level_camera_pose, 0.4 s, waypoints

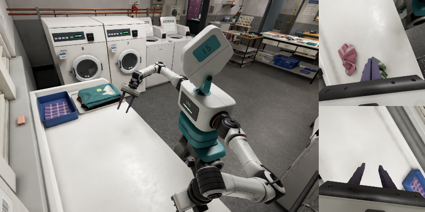R -216 702 947, -36 79 -50, -93 -36 10, 52. L 116 636 282, -14 97 19, 92 5 39, 3. Base. Camera 1731, 3 57 82, 100 -6 0
R446675487464579450407464510052 L529659320486597519592505539003 B500500500

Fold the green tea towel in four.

R448677491468578446405474519055 L526643337479593530592508538002
